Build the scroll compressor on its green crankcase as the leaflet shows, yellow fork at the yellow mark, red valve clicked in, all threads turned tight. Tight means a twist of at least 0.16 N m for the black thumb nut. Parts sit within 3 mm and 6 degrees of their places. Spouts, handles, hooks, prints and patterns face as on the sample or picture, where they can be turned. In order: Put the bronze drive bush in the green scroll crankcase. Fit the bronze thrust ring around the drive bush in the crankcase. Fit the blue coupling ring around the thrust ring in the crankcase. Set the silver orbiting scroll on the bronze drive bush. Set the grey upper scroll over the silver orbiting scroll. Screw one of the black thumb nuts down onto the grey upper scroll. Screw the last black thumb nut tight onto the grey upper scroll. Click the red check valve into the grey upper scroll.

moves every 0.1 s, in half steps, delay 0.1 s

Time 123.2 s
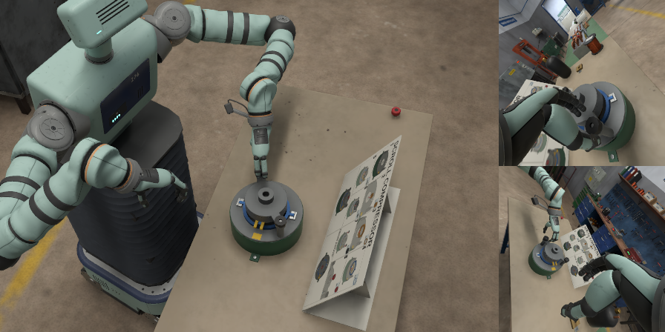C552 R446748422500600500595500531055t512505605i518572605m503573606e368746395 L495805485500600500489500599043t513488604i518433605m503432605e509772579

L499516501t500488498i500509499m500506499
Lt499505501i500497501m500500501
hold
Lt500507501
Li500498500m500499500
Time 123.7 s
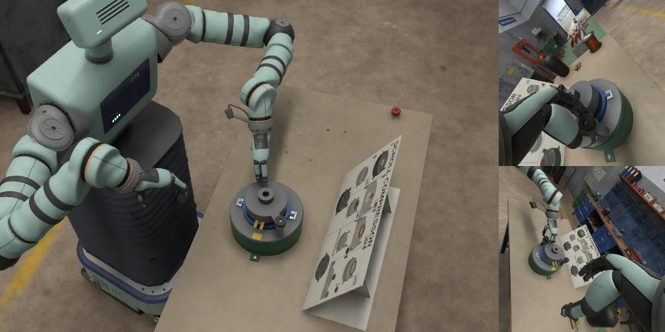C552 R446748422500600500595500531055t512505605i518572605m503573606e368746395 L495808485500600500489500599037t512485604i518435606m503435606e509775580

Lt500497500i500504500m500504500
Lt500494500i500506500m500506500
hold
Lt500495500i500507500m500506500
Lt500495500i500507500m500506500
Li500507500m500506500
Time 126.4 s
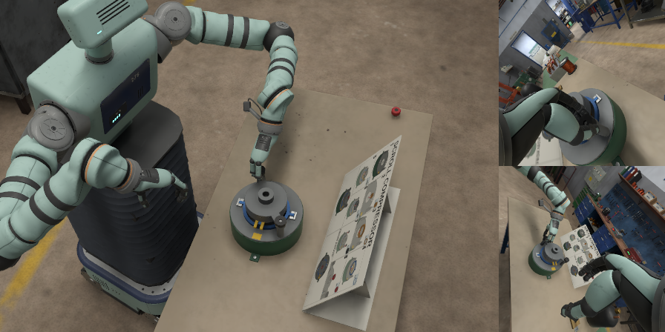C552 R446748422500600500595500531055t512505605i518572605m503573606e368746395 L495808485499600500537500593019t520477604i516445606m503446605e508777578

Lt493470487i501523490
L500496503501502499500
Lt490470487
Lt496477492i496518493m501507497
Lt497492498i496505499m500503499
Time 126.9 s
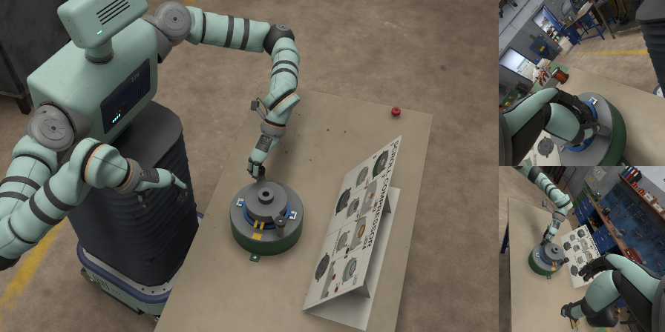C552 R446748422500600500595500531055t512505605i518572605m503573606e368746395 L495808485500600500549500587017t523477604i522447605m503447605e509777576

L500494503t500501500i498498500m500499500
Lt500501500i500498500
Lt500502500i500498500m501498500
Lt499502500i499498500m500498500
Lt497506500i499494500m500495500
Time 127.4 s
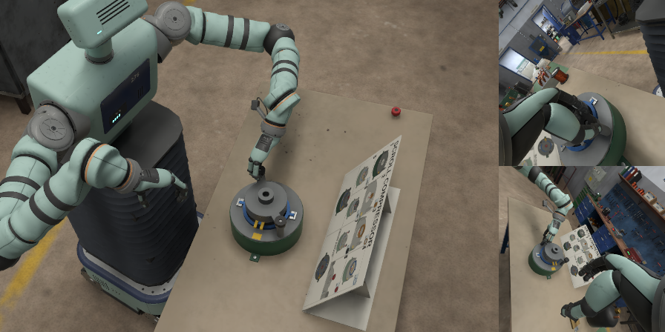C552 R446748422500600500595500531055t512505605i518572605m503573606e368746395 L495808485500600500549500587023t524479604i520443606m503444605e509777576

L497492503t493512500i499488499m500488499
L497486503t492512500i499487499m500487499
L499478501t493508500i499492499m500490500
L501470501t495503500i499497500
L506468506500492500500
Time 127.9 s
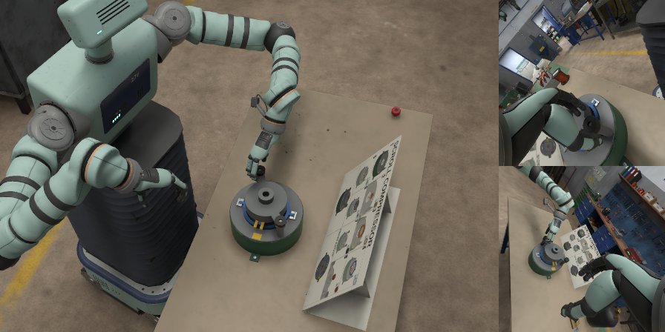C552 R446748422500600500595500531055t512505605i518572605m503573606e368746395 L495805485500600500549500587048t515491604i518430605m503431605e509775576

L513470513500484500500
L528476526500476500500
L544484539500470500500
L555494547500466500500
L562502551500464500500
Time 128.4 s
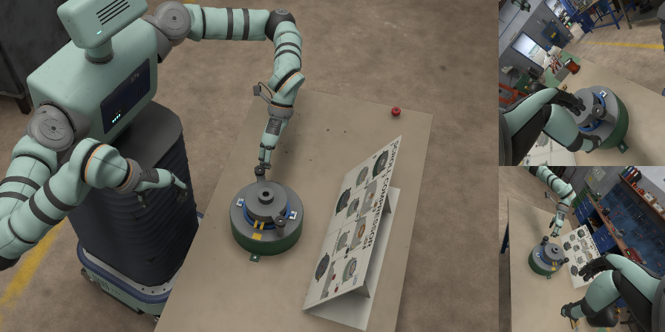C552 R446748422500600500595500531055t512505605i518572605m503573606e368746395 L503799491500600500530500595049t513491604i518430605m503430605e510770583

L566506553500466500500
L567510554500466500500
L569512556500466500500
L569514556501466499500
L569514556501466499500
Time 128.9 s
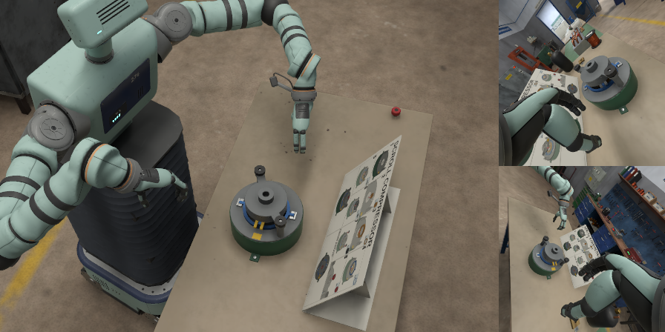C552 R446748422500600500595500531055t512505605i518572605m503573606e368746395 L523802506499600500497500600049t513491604i518430605m503430605e506767598

L569514556501466499500
L569514556499464499500
L569514556499464499500
L570514557501466499500
L569514556501466499500
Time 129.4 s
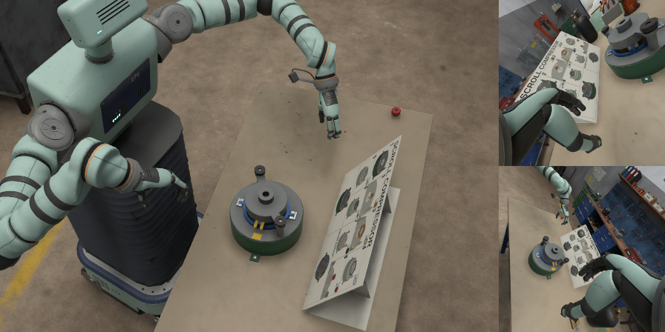C552 R446748422500600500595500531055t512505605i518572605m503573606e368746395 L543807521499600499463500593049t513491604i518430605m503430605e502765607

L569514556501466499500
L569512556501466499500
L569514556501466499500
L569514556501464499500
L567514554499464499500
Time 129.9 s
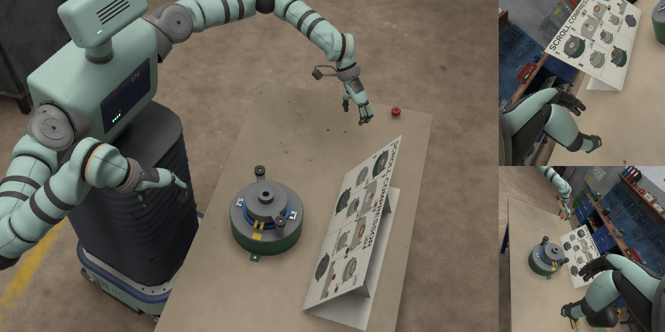C552 R447748422500600500595500531055t512505605i518572605m503573606e368746395 L564812536499600500435500576049t513491604i518430605m503430605e500765609

L567514554499466499500
L567514554501466499500
L569514553501466499500
L568516551501466499500
L563518550501466499500
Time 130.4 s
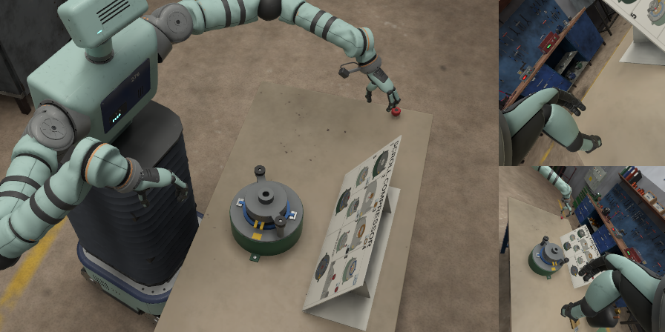C552 R447748422500600500595500531055t512505605i518572605m503573606e368746395 L584817551499600499414500551049t513491604i518430605m503430605e502767605

L560520547501466499500
L555522541501468499500
L537524529500474497500
L520522514503480497500
L507510504501488499500
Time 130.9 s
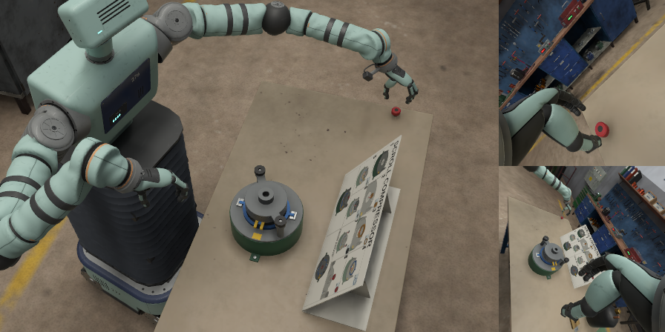C552 R447748422500600500595500531055t512505605i518572605m503573606e368746395 L598824562499600499403500524049t513491604i518430605m503430605e506771593

hold
L497498500
hold
hold
hold
hold
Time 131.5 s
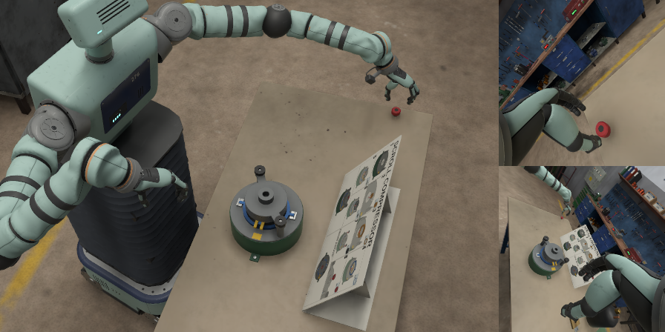C552 R447748422500600500595500531055t512505605i518572605m503573606e368746395 L599825562500600500402500521049t513491604i518430605m503430605e507772591

L496494499
L494494497
hold
hold
L497514503t499496500i500503500m500503500
L497532503501500499500t499495500i500505500m500505500
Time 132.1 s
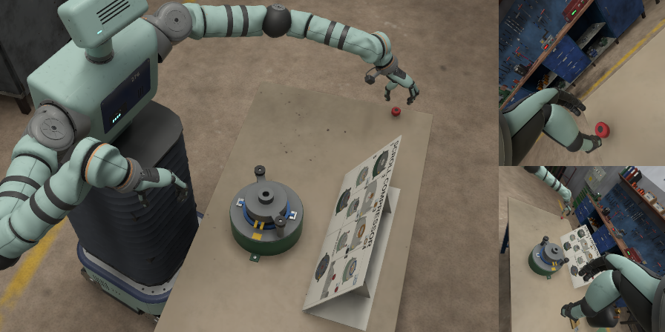C552 R447748422500600500595500531055t512505605i518572605m503573606e368746395 L599825562500600500402500521049t513491604i518430605m503430605e507772591

L499540501
L499540501t500491500i500505500m500502500
L497532500t500499500i500501500m500501500
L497522500t501492499i500506499m500503499
Lt500503500i500499500m500501500
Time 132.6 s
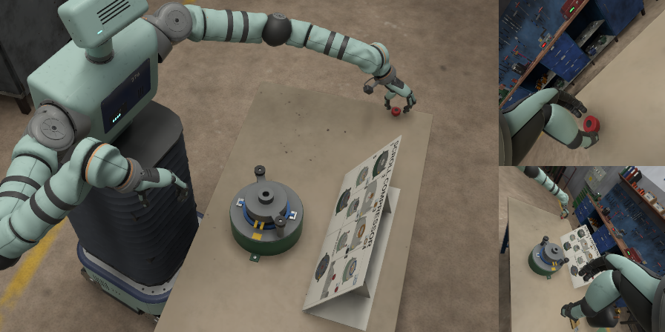C552 R447748422500600500595500531055t512505605i518572605m503573606e368746395 L599836562500600500402500521036t513483604i518436605m503434605e507777587

L496498501i500499500
hold
hold
Lt500498500i500503500m500503500
Lt500495500i500505500m500505500
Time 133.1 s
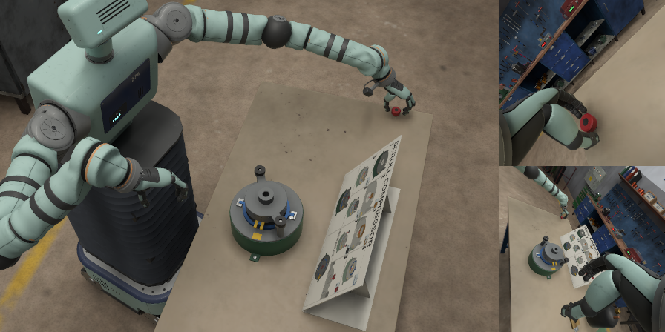C552 R447748422500600500595500531055t512505605i518572605m503573606e368746395 L599837562500600500402500521038t512486604i518436605m503435605e507778586

L496496499
Lt500496500i500505500m500505500
Lt500497500i500505500m500505500
Lt500497500i500505500m500505500
Lt500497500i500505500m500505500
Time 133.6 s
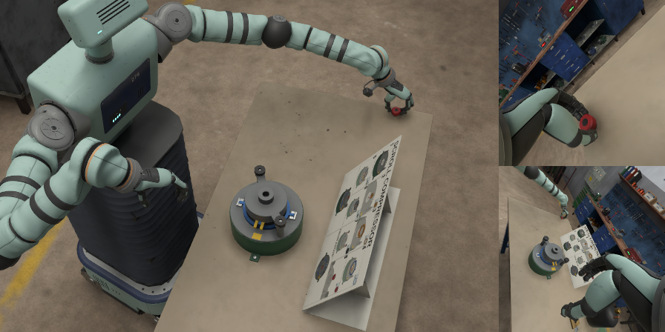C552 R447748422500600500595500531055t512505605i518572605m503573606e368746395 L599837562500600500402500521025t513481604i518443605m503443605e507778586

Lt500501500i499500500m500505500
Li500499500m500503500
Lt501494499i500504499m500501499
Lt501487498i500508498m500501499
Lt501489498i500506498
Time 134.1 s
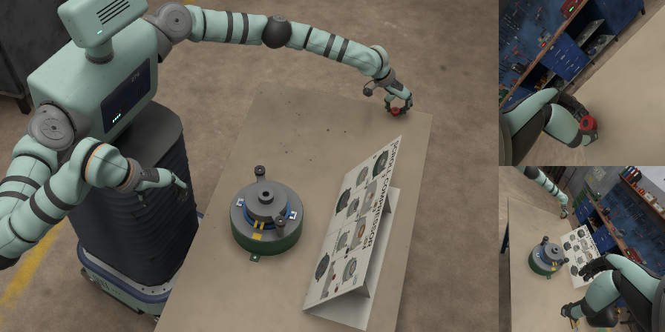C552 R447748422500600500595500531055t512505605i518572605m503573606e368746395 L599837562500600500402500521023t513481604i518445605m503446605e507778586

Li500506498m500502499
Lt500490498i500507498m501503499
hold
hold
Lt501489497
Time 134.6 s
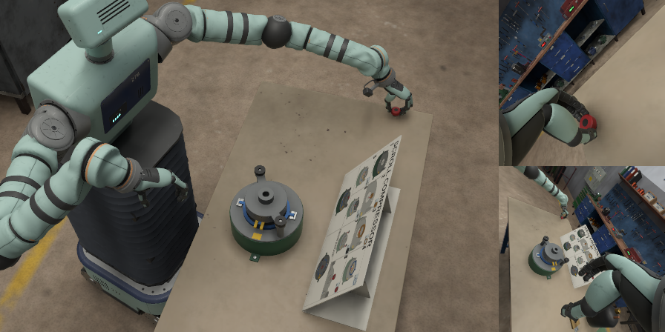C552 R447748422500600500595500531055t512505605i518572605m503573606e368746395 L599837562500600500402500521021t513479604i518445605m504445605e507778586

L497490500i499508498
L497482500m500504498
L496472501
L494464500t501488497
L485462487i499509498
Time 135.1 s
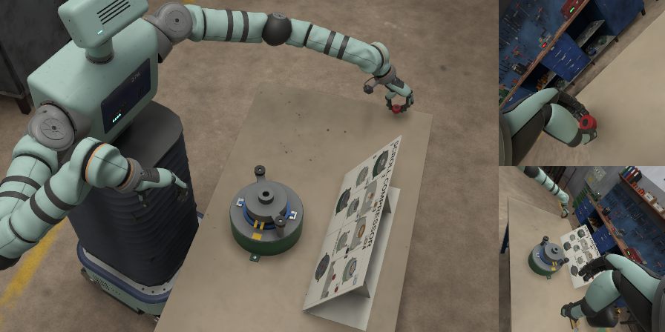C552 R447748422500600500595500531055t512505605i518572605m503573606e368746395 L599833562500600500402500520021t513479604i518445605m504446605e507776588

L469464471t502486496i499509497
L449466454
L435466440m500504499
L428468433
L427468429
